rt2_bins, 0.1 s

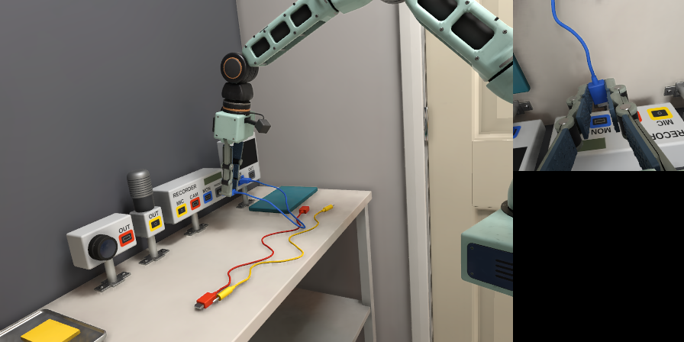R 614 248 120, 21 12 -97, -50 86 0, 20. Camera -178 712 360, 80 -55 -23, -59 -80 -13

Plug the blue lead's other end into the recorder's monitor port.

0 130 128 125 128 128 120 255
